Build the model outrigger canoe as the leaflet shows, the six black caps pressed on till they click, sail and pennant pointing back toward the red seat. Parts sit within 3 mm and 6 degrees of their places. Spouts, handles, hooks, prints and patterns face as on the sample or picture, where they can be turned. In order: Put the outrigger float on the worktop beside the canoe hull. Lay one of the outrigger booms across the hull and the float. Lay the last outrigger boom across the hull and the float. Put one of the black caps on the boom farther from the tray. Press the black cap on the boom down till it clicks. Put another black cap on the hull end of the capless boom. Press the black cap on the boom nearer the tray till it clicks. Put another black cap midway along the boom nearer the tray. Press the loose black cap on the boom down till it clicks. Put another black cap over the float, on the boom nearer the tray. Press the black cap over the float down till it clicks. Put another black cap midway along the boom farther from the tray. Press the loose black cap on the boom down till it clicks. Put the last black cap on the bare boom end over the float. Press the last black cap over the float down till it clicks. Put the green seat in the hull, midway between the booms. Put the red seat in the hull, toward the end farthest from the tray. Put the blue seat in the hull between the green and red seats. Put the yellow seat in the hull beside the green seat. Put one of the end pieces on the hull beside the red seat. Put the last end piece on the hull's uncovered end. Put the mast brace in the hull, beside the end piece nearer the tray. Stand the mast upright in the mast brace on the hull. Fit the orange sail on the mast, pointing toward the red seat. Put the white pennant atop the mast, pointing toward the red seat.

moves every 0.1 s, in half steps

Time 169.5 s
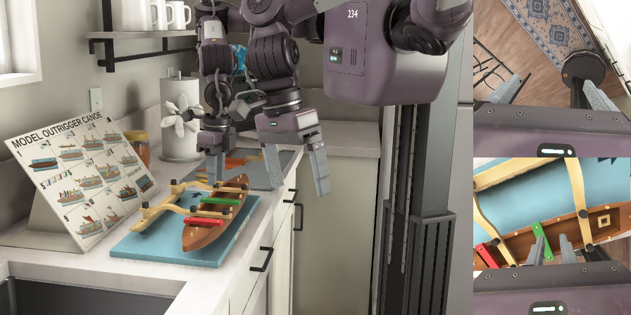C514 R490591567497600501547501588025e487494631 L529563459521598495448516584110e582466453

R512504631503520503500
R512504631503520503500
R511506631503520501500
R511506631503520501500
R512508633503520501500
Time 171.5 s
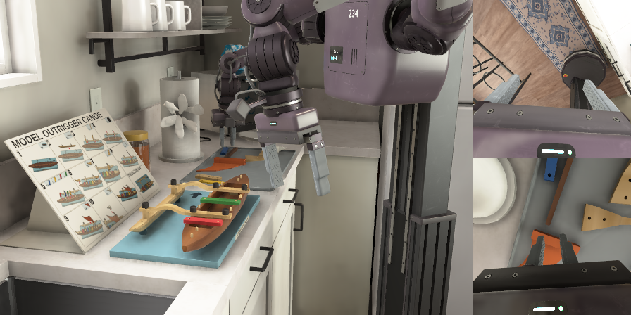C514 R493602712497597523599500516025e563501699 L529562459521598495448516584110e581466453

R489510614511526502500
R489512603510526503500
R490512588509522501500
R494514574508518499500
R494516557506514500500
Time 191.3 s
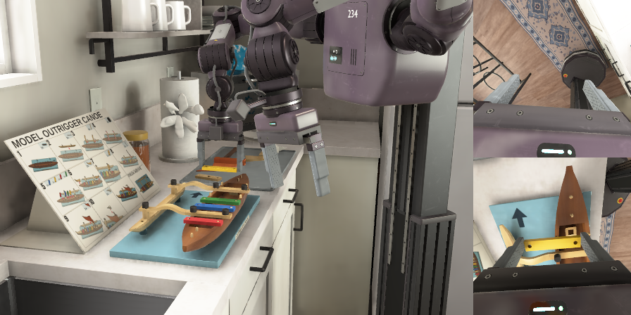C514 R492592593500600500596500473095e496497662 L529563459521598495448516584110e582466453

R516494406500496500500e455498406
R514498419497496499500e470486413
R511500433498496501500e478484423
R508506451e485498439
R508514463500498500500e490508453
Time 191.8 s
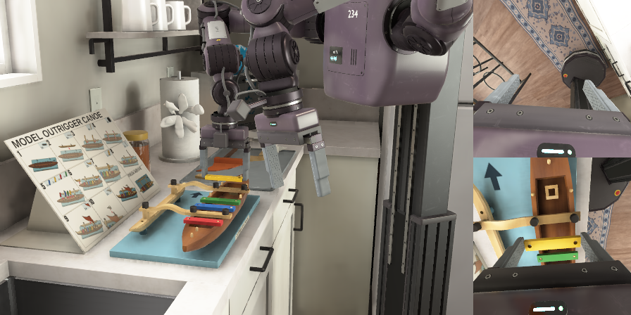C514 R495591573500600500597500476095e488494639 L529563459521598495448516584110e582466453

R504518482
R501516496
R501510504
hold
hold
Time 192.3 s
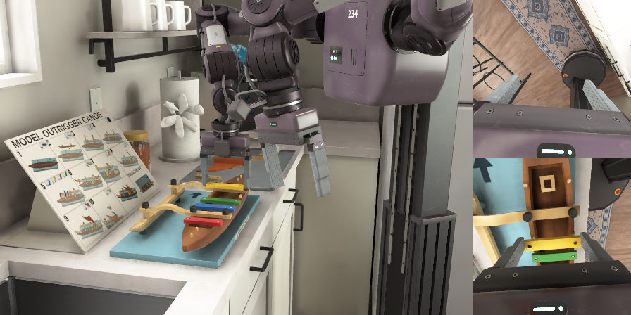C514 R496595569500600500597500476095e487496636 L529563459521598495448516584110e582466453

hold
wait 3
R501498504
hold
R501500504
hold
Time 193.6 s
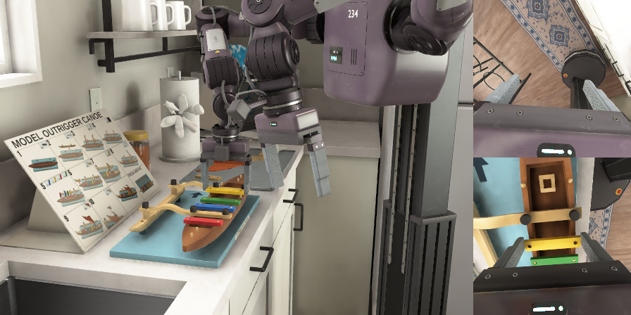C514 R496599569500600500597500476095e487498635 L529563459521598495448516584110e582466453

R501514502
R503514501
R503508501
hold
R501502504
hold
R501502504500500500510
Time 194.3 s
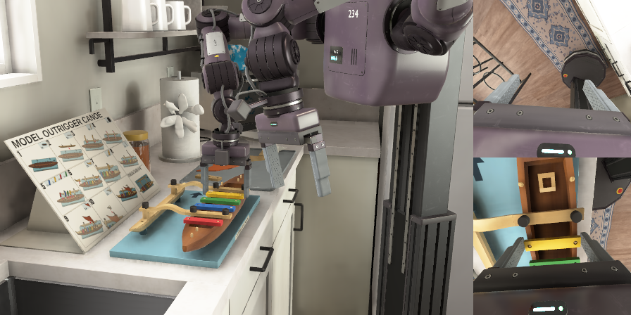C514 R496601569500600500597500476095e487500635 L529563459521598495448516584110e582466453

R501502504500500500509
hold
hold
hold
hold
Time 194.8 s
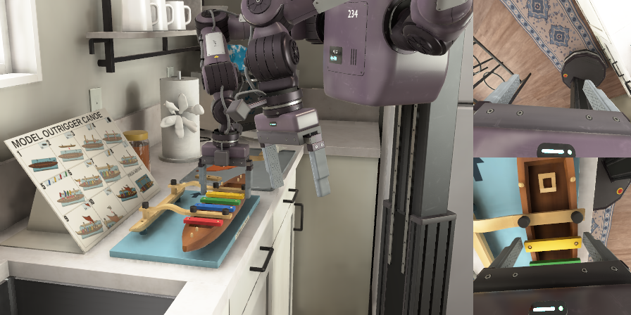C514 R496602569500600500597500476104e487500635 L529563459521598495448516584110e582466453

hold
hold
hold
R501478502
R501456508500500500460
R497450528502500499500
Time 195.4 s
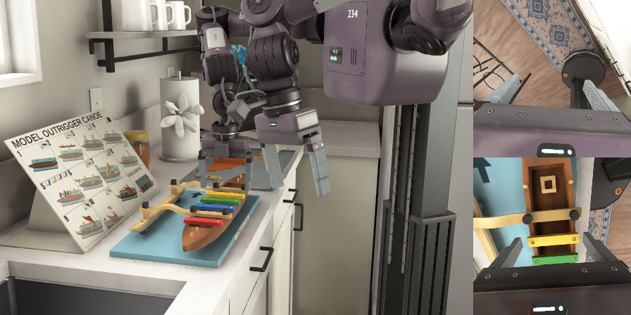C514 R496596570500600500597500476104e488498637 L529563459521598495448516584110e582466453

R492458556504498499500
R486478589504496499500e520478571
R485498615506496498500e531484595
R487506627506496498500e541498596
R491508632508494499500e550500597
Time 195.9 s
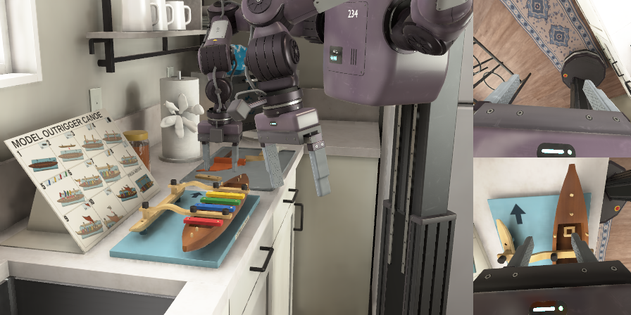C514 R492593598501600505598500480064e495493659 L529563459521598495448516584110e582466453

R495508633508494499500e560500594
R500506629508494499500
R506506629508496499500
R511508630508496499500
R515508628508494499500
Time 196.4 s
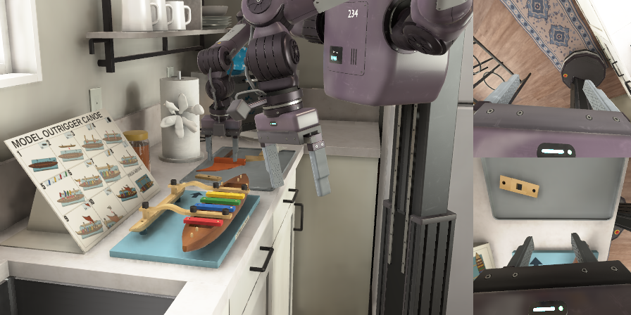C514 R493595634502599512599500485064e517496685 L529563459521598495448516584110e582466453

R521506628508494499500
R527506626508494499500
R529508626508494499500e602510539
R533508626508494499500e599494529
R537506625508496499500e591476517 Le496500501
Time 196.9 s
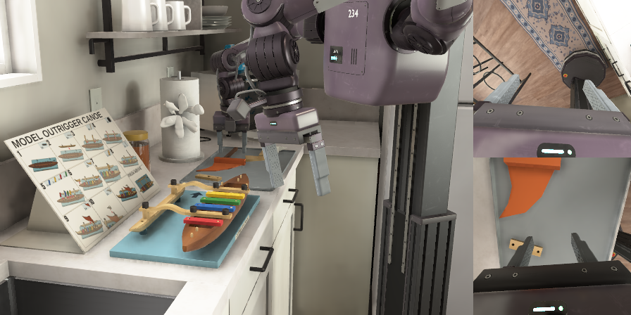C514 R500597669502598518600500490064e548499698 L529563459521598495448516584110e582466453

R540504622508496499500
R544504620509494501500
R549506618509494501500
R553506617508494499500
R557506616506494500500e567486492
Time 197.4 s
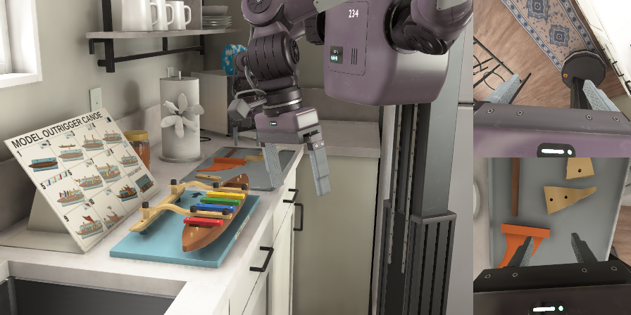C514 R513599703502597526600500496064e571492699 L529562459521598495448516584110e581466453

R557506611506494500500
R557506603507494502500
R553506594507496502500
R546510579506496500500e523494492
R539518563506496500500e515502495
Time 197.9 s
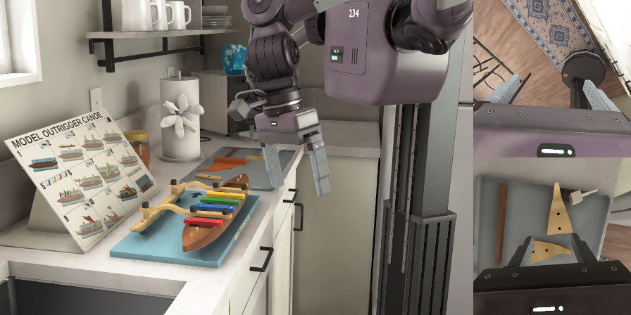C514 R527602729500595531600500500064e583488696 L529563459522598495448516584110e581466453

R528526543e503512501
R517534526
R508532510
R504520501
R503508497
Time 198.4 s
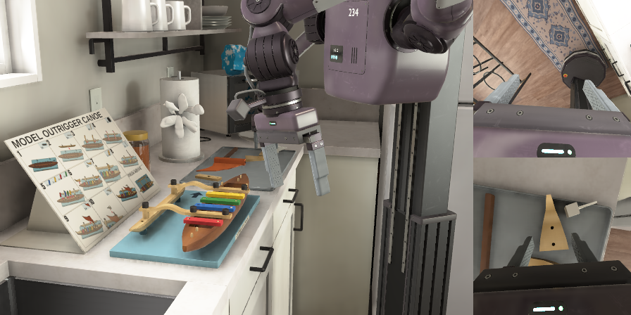C514 R530610734500595532600500500064e582491697 L529563459522598495448516584110e581465453

hold
R502498499
hold
R502502499e504508499 Le501508502
R504514501e498514501
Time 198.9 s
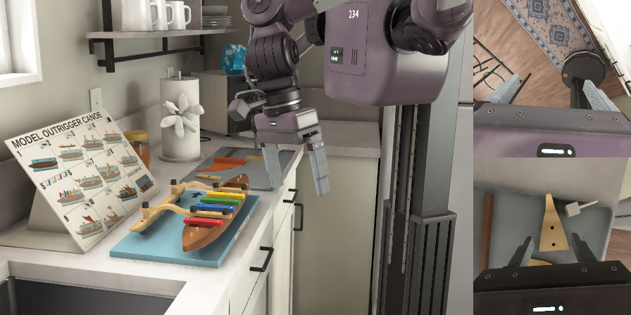C514 R530610734500595532600500500064e582492697 L529563459521598495448516584110e581466453

R505522502502498499500e491514503
R502522506
R502520506
R501512504
hold
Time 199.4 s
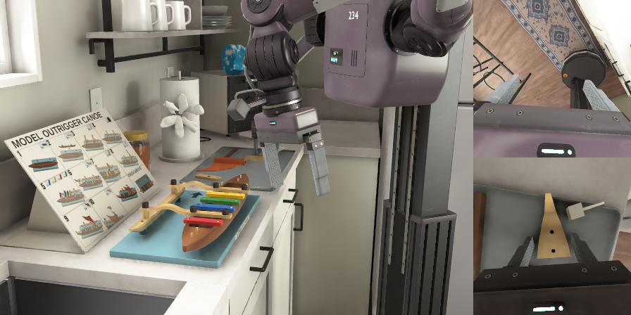C514 R530616736500594533600500501064e579494698 L529562459521598495448516584110e582467453

hold
R503496497500500500497
R504498499500500500496
hold
hold
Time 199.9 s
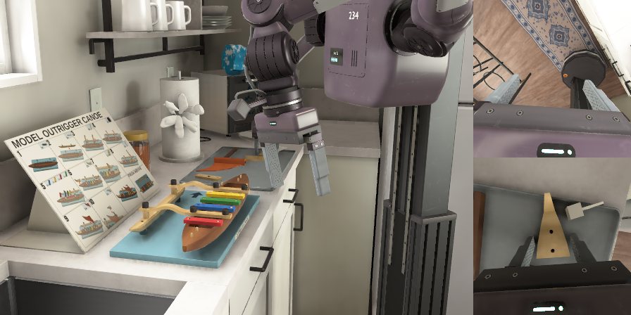C514 R530616736500595533600500501060e579494698 L529562459521598495448516584110e582467453

hold
R501498497500500500497
hold
R502498499501500502497
hold
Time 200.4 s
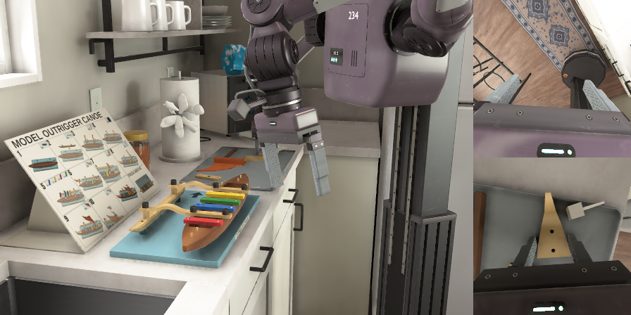C514 R530616736500594533600500501054e579494698 L529563459522598495448516584110e582467453

R504498499500500500497
hold
R502498499500500500497
hold
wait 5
R504498494
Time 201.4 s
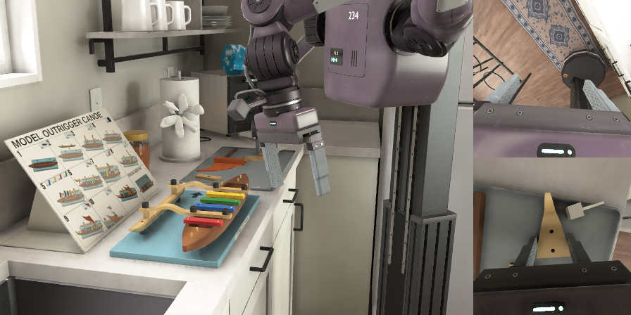C514 R530616735500595533600500501051e579494698 L529562459521598495448516584110e582467453

hold
hold
hold
R502478499
R501452496
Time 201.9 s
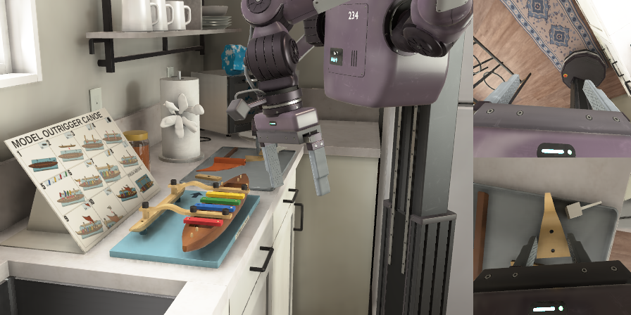C514 R530612735500594533600500501051e580493697 L529562459522598495448516584110e582467453

R492424484500496500500e530472490
R478406467500488500500e533468486
R456418441500476500500
R438446418500468500500
R424474403500464500500e471496508
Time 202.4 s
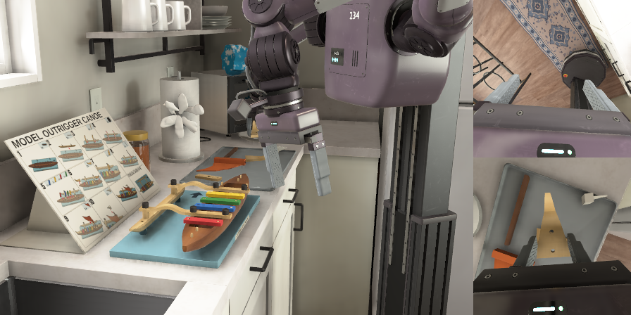C514 R519593720493594532598500521051e585485695 L529563459521598495448516584110e582467453

R420490396500460500500e462512513
R426496395500458500500
R429498393498458501500
R434498389498458501500
R436496387500458500500e425522511
